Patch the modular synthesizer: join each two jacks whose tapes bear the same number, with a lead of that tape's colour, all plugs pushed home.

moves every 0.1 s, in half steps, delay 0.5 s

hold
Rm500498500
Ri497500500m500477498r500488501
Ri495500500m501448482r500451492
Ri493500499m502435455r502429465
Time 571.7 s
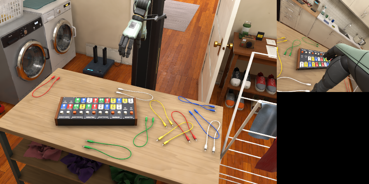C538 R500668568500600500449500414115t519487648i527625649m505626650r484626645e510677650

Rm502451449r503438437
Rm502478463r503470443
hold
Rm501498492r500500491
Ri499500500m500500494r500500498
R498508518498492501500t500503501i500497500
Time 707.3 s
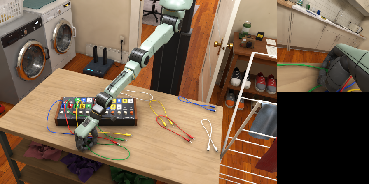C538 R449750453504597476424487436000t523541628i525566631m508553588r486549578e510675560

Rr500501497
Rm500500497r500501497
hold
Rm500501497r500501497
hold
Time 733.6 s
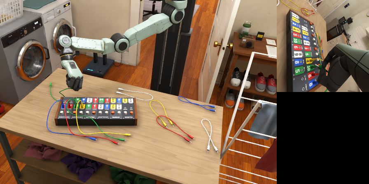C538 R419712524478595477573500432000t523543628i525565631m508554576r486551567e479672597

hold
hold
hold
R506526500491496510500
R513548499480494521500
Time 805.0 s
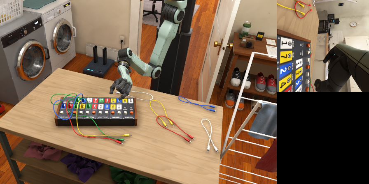C538 R481714520446565446561485422042t519514644i519599645m507552589r487548580e537733620

R529498491505510485500t502506489i502494490
R547496483506516478500t503509485i503491486
R560496476508522471500t502510489i502491490
R571496472509530464500t501511494i501491495
R578500469510536460500t500509498i501490498
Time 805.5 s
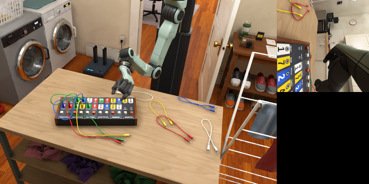C538 R482714520448566446560484421042t519514644i519599645m507552589r487548580e537732619

R580502468510540460500i501494499
R578502469508544460500i501495500
R578504469504546462500
R577508472502546462500
R577510472502548462500t501502500
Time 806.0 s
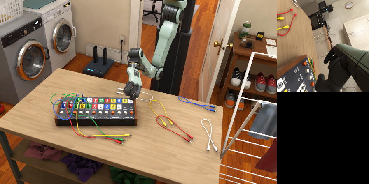C538 R498714514459583463535477409022t522528629i522585631m507552589r487548580e541732614

R577510472501550465500t501501499i500496498r500500499
R579512471501552470500t500498500i499500500r500500499
R581516472500554472500t500500501i500501500r500501500
R587518470497554475500t500501501i500502501r500500501
R591522468496556478500
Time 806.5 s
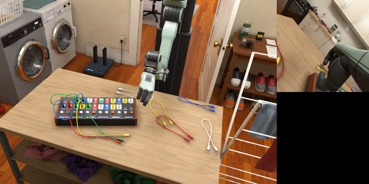C538 R521716507480596481485478404014t522532628i524579631m507552589r487548580e549730605

R598526465495556483500
R608530464497556488500
R606532464499550496500
R601532467499540503500
R591538468503532507500
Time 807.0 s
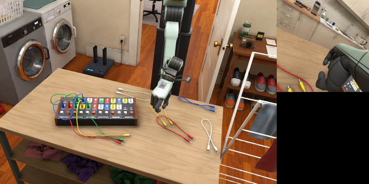C538 R545721499499599485435488425013t522534629i523579631m507552589r487549580e561727597

R578548474506524510500
R555554481506514509500
R525554492
R504540500
R496518501
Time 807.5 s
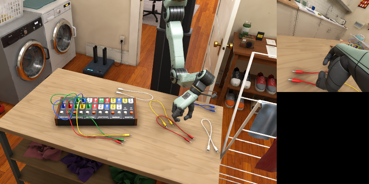C538 R573730490496599484408490462012t522534629i523579631m507552589r487548580e578720587

hold
hold
hold
R506516487502500499500
R511532474
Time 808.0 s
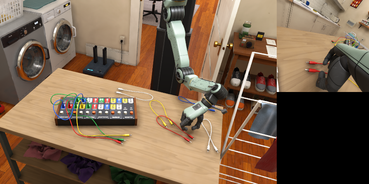C538 R582742487490599487405486470012t522534629i523579631m507552589r487548580e586715584

R509532475
R506524483
R503518492
R501514497
R500510500
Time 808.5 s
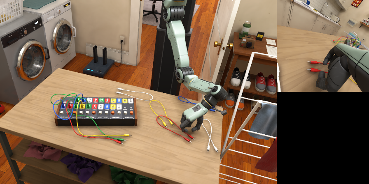C538 R583745485490599488405487470012t522534629i523579631m507552589r487548580e586715583

R500506500
R500506500
hold
Rt500499501
hold
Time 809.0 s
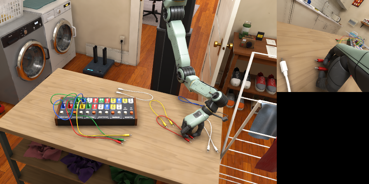C538 R584750481490599488405487470012t522534629i524579631m507552589r487548580e587713580

Rt500501501i500498500
Rt500504501i500495500
R498504501i500495500
Ri500495500
Ri501495500
Rt500501500i501495500
R498502501t500501500i501494500
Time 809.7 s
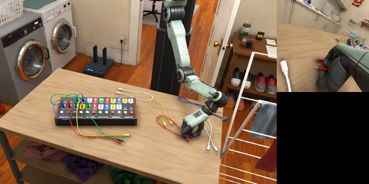C538 R584750481491599488405487470011t522535628i524579631m507552589r487548580e587713581

Rt500502500i500494500
Rt500503500i500494499
Rt500502499i500497498r500500499
Rt501508496i502492495m500500497r500500497
R500504500t502514492i503487491m501500496r500500496
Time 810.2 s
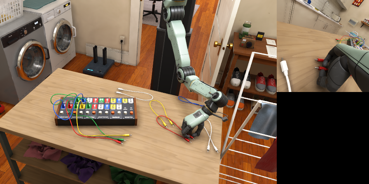C538 R584750481491599488405487470003t522539629i524571631m507552589r487548580e587713581

Rt502515492i503486491
Rt501516493i502485491m500500496r500500496
Rt501515493m500500496
R500502500m500500496r500500497
R500504500i501485491m500500496r500501497
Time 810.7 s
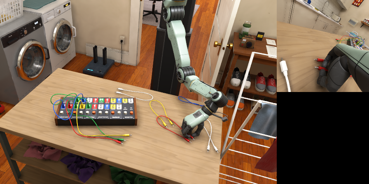C538 R584751481491599488405487470000t522541628i525567631m507552589r487548579e587713581

hold
Rm500500496r500501497
hold
Rm500501497r500501497
hold
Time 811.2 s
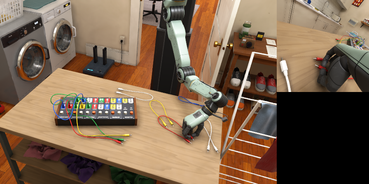C538 R584751481490599488405487470000t523543627i527566630m508552582r487548574e587713581

hold
Rm500501499r500501499
hold
hold
R500478500
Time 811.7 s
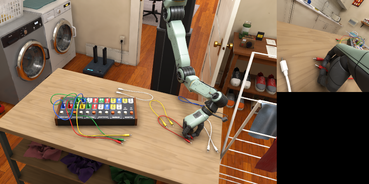C538 R584751481491599488405487470000t523543627i526566630m508552577r487550570e587713581

R496456500502500499500
R477440492506498498500
R453440484511496496500
R422454477520490492500
R396474472528484489500
R383484471530478488500
R383484475531472486500
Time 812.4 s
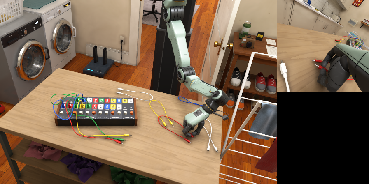C538 R584746481491599488405488470000t522543627i526566630m508554575r487551568e587712580

R389484481535470484500
R396486483536470483500
R406486490534470482500
R411484499531470481500
R409480510526468479500
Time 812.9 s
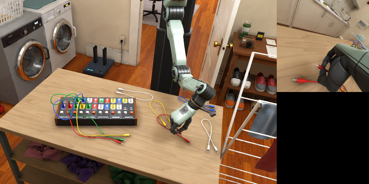C538 R562736476499600508409503458000t522543627i526566630m508554575r487551568e575704569

R403474517518462476500
R403474521511458472500
R404474523504456473500
R409476525499456475500
R413476526495456476500
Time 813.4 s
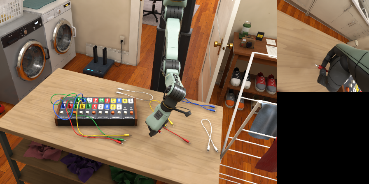C538 R534732474508590542428534440000t522543627i526566630m508554575r487551568e555686555

R416476527491454478500
R419478528487454479500
R422482531484454482500
R424480530481454484500
R426482531479456485500
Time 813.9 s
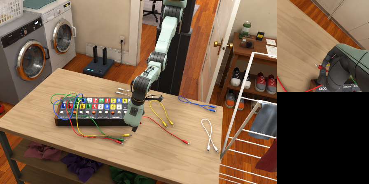C538 R508725480509583554467554423000t522543627i526566630m508554575r487551568e534676554

R428482531478456487500
R427486533475456491500
R428488535473458491500
R429490537469460493500
R429492539466460496500t503515493
